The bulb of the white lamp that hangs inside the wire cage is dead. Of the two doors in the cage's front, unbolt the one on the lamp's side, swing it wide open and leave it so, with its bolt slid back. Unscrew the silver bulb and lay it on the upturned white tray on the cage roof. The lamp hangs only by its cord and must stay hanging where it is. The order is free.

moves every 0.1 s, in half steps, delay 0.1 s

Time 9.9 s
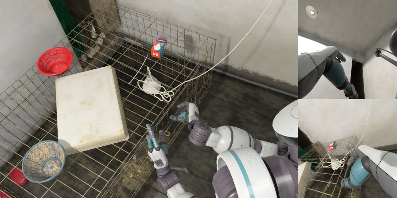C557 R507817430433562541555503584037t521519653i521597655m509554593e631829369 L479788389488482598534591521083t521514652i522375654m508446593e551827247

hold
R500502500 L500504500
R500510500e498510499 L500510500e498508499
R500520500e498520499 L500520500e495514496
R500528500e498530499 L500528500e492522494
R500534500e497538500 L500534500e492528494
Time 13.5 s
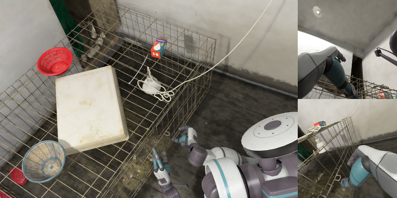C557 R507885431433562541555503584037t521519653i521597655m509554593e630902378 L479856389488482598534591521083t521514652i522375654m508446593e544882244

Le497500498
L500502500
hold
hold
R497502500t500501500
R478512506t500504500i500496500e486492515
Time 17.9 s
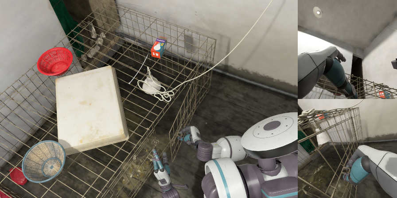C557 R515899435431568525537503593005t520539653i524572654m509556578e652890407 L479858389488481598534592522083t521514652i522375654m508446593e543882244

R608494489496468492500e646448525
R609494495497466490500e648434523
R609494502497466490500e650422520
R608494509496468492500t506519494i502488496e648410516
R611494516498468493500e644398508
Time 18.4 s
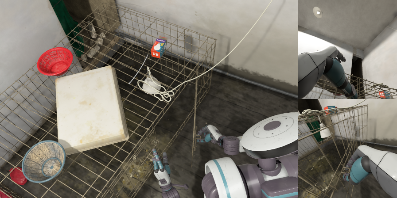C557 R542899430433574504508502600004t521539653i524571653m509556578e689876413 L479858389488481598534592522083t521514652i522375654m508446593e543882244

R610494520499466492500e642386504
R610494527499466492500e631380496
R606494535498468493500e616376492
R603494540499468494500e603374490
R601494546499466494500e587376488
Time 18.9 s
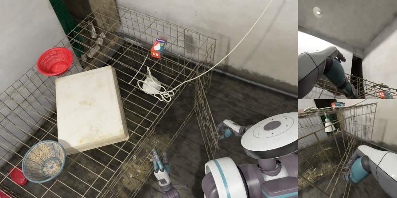C557 R570899434440578485479503598004t522539653i525570653m509556578e723849412 L479858389488481598534592522083t521514652i522375654m508446593e543882244

R600494553499466494500e573376490
R594494555499470494500i501491496e554392491
R584494555500472497500e539412492
R572494554500474497500t504520494e523422502
R563492552500478497500
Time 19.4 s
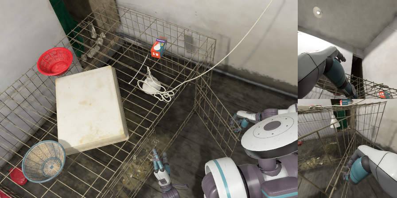C557 R595899444450581470452503588003t523540652i525569653m509556578e741822408 L479858389488481597534592522083t521514652i522375654m508446593e543882244

R554492551500480497500
R550492550500480497500
R548492553500478497500t505518494e503490500
R548492559498478499500t505519494e503522490
R551492566500476500500t505518494i501491497e496530495
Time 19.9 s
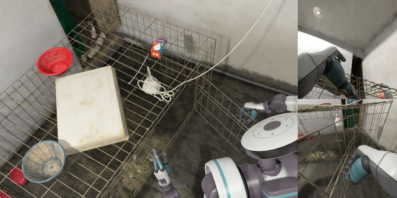C557 R611899456459583462436504577003t522540652i525569652m509556578e743810409 L479858389488481597534592522083t521514652i522375654m508446593e543883244

R555492576501472498500e487522510
R555490586501470498500e477514528
R552490594500468500500t504519494
R548490599500468500500
R541490601500468500500
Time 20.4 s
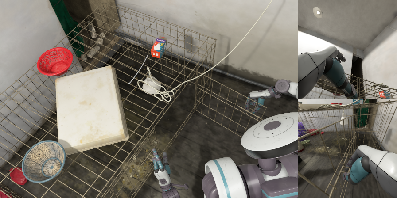C557 R626899475471584454419504558003t523539652i525569653m509556578e739816413 L479858389488481597534592522083t521514652i522375654m508446593e543883244

R535488599500468500500e430514570
R524488591498472499500t501518494i502488495
R517488580500476497500
R511488566501480498500
R506488552501484498500
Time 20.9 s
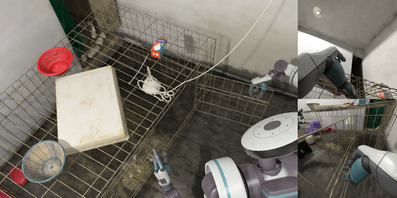C557 R637899499484584448406504535003t521539652i525569652m509556578e722822428 L479858389488481598534592522083t521514652i522375654m508446593e543883244

R501488536500490500500
R498488523498494499500
R496488512501496498500
hold
hold
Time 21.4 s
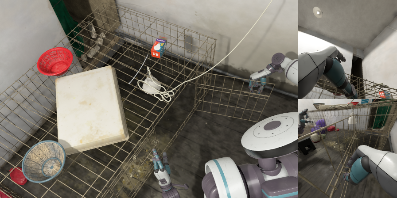C557 R639899507488584446404504527003t521539652i525568652m509556578e713823434 L479858389488481598534592522083t521514652i522375654m508446593e543883244

hold
Rt502514496i501492497 L499498504502496501500t500498501i499502501e499504504
R496488502t501505499i501497499 L500494510502492504500t500495501i500506500e494508511
Rt500499500i500501500 L498490519501486508500t500492501i500509500e494514518
R498488503 L497488528502480514500t500490501i500509500e494522528
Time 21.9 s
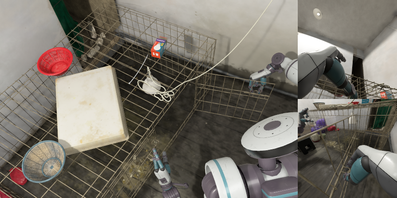C557 R639899507489584447404504527004t521538652i525569652m509556578e714823434 L479857390485481597532592523080t521512652i521378655m508446593e543883245

R499490504t501501499 L501488536502476517500t500489501i500509500e497530540
R501488508t501502499i500499499 L503488542502474517500t500492499i500510500e498534546
R504476521t502501499i500501499e486484515 L506488545502476514500t500495499i500511500e497534548
R508460533t502498500i499507500m500498503 L511490546503478512500t500494499i500505500e495530546
R509448544t502495500i498514501m500500505 L514494545503480510500t500491500i500504500e492526544
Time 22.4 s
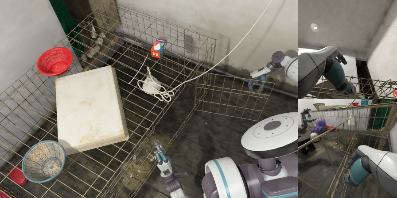C557 R639896509489584447404504527014t520531653i524574653m509556578e712822436 L479854400468475592513594530058t522498653i522394655m508446593e542891256

R510448547t501490501i498518502m500499506 L515496546501482508500t500498500i500501500e489524542
R496450532508500496500t500488500i498516501m500498509 L520500547501486506500t500493501i500510500m500500499e486522539
R476448512520500493500t500488500i499513500m500499509 L524502548501488506500t500499500i500501500m501500500e484520538
R460430503538500493500t500489500i500511500 L527504548499490504500t500496500e482518537
R450410503550500493500t500493500i500507500m500501503 L527508548499492502500t500501500i500497500m500500501e478516533
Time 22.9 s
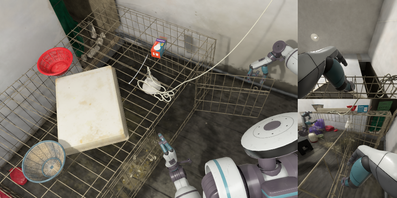C557 R638882518490588453404504527034t521520653i522595654m509553589e710814440 L483853412456471585501594533045t522489654i522402655m508445592e539898268

R447402500559500494500t500497500m500500502 L530510547499494502500t500498500i500498500e466512532
R448404496563498500500 L531514548499496502500e454510531
R447412488565494504500 L531518548e447508530
R444420481564490505500 L534520548e446506532
R438432473560486507500 L534524548497500500500e456506535
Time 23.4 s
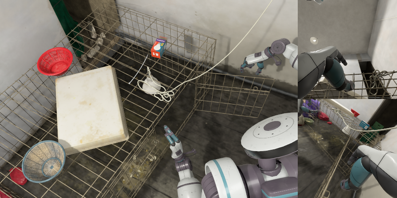C557 R625858520495600504403494525045t521513653i522602654m509554593e725801430 L491856425451470582498594533046t522488654i522398655m508445593e530901277

R434446465557482508500 L532526547e481512538
R427462458555476506500 L532528547e490512540
R422474451552474507500 L531530546e476508539
R417488447548472509500 L529532544497504500500e477508540
R415500443544472508500 L526534545e493510540
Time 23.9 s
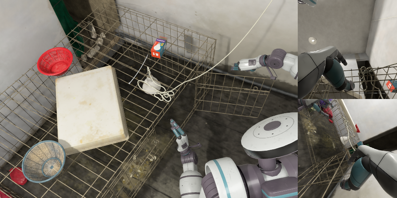C557 R605843513485584552402482500045t521513653i522602654m509554593e732799424 L500863438451471582497595532046t522488654i522398655m508445593e523904288

R413510442541472508500 L525538544500504500500
R410518443540472510500 L518538543
R411528445539472512500 L515538544502504501500
R410534450537474510500 L510538543
R408538453536476512500 L503540542502502501500
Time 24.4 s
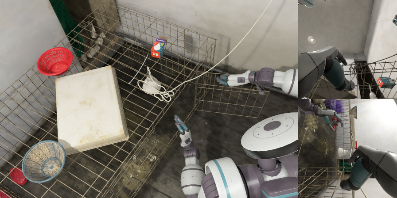C557 R581845499463558573407481468045t521513653i522602654m509554593e728809426 L506873450454469583498594533046t522488654i522398655m508445593e522907301

R410544457532480514500 L496538542504502501500
R411550465532482514500 L488536543504502501500
R410554473532486514500 L482536544506502502500
R410556480529490514500 L475534544508502503500
R411560488528492516500 L468530543509502502500
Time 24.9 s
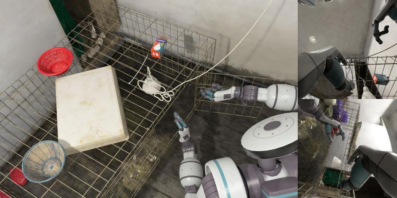C557 R555856488445529578417485447045t521513653i522602654m509554593e714836429 L504883461456465582497593538046t522488654i522398655m508445593e521908315

R411562495529494514500 L460526543510500500500
R409564504529498514500 L455524544512500501500
R408566513528502513500 L449520542512500501500
R407564520528502513500 L444518541513500502500e473484580
R406558529528504513500 L441514538514500501500
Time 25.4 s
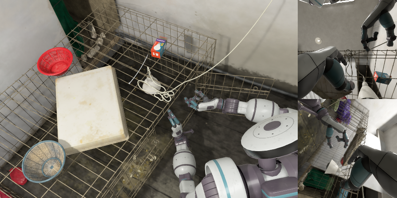C557 R531871488439501579421490439045t521513653i522602654m509554593e690865424 L493890472457455578495588548046t522488654i522398655m508445593e517907335

R404554538528506513500 L440510537517500500500
R403546542528504513500e370544490 L445508534517502500500
R406536549529504512500e369522501 L449506532517502498500
R410524553526504512500e370506507 L457506528517502498500
R418516549521502508500 L468504526515504496500
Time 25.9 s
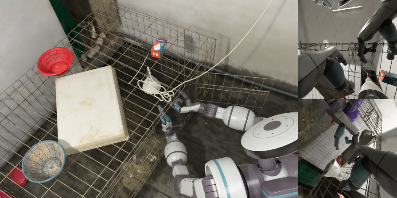C557 R505882498442472577421496439045t521513653i522602654m509554593e657879420 L478892481459442571495579562046t522488654i522398655m508445593e512900360

R434508545515500506500 L479504522514504495500
R450502537512500504500 L491502516512504494500
R466500525506500502500 L497500510508504496500
R479498514503500500500 L500500507
R491498508 L500500503501500498500
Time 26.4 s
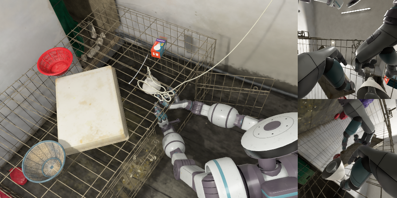C557 R489884508444458571421500438045t521513653i522602654m509554593e632875424 L474893486461435565500570571046t522488654i522398655m508445593e513892378

R496498502500500500500
L500500500
hold
hold
hold
R500502503
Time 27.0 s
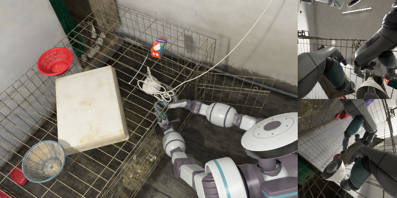C557 R488884508444458571421500438045t521513653i522602654m509554593e630875424 L474893486460435564501570571046t522488654i522398655m508445593e513892379

R500504503
hold
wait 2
Rt500499501i500502501m500500501
Rt500494501i501509501m499502513
Rt500484501i504518501m498515538
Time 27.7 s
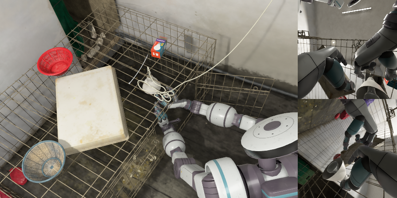C557 R488884509444458571421500438046t521512653i522604655m509554594e630875424 L474893486460435564501570571046t522488654i522398655m508445593e513892379

Rt500479500i506519500m497549556
Rt500480498i507517498m498565546
Rm499553521
Rm500528502
Rm500515499
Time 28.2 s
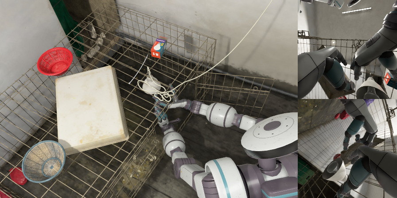C557 R488884509444458571421500438116t521487652i529629654m506619655e630875424 L474893486460435564501570571046t522488654i522398655m508445593e513892379

hold
hold
hold
R499500502
R491494508498496499500
R481486516497494498500
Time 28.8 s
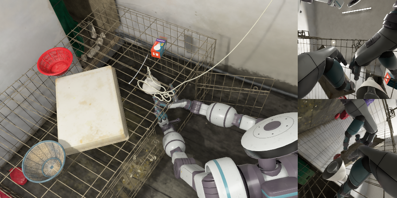C557 R488884509444458571421500438119t521487652i530629654m506630654e630874424 L474893486460435564501570571046t522488654i522398655m508445593e513892379

R469480524494492495500
R463478530494490495500
R460476533494490495500
R460480533495494496500e446442529
R458484533497496498500e434442521
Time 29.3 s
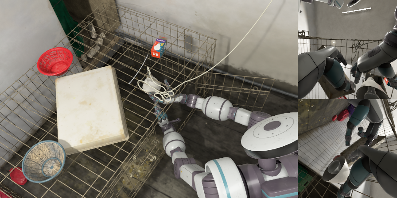C557 R479880515437463568426500432119t521487652i530629654m506630654e621864431 L474893486460435564501570571046t522488654i522398655m508445593e513892379

R460486533e430448513
R470490527e442460501
R481492518e459472502 L500500500
R491498508
R496498502
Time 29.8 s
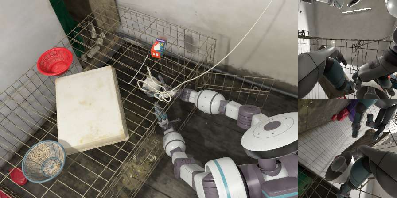C557 R471876523436464567428499431119t521487652i530629654m506630654e604852434 L474893486460435564501570571046t522488654i522398655m508445593e513892379

hold
R500500500
Rt500506501i500498500m500498500
Rt500510501i500495501m500495500 L500500500
Rt500512501i500492501m500492500
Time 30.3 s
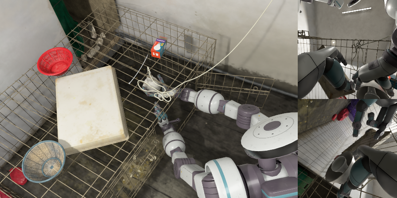C557 R470876523436464568428499431118t521490653i530627654m506629654e604851434 L474893486460435564501570571046t522488654i522398655m508445593e513892379

Rt500511500i500491500m500490500
Rt500511500i500490500m500489500
Rt500511500i500490500m500489500
Rt500503500i501500500m500489500
Ri500501500m500489500
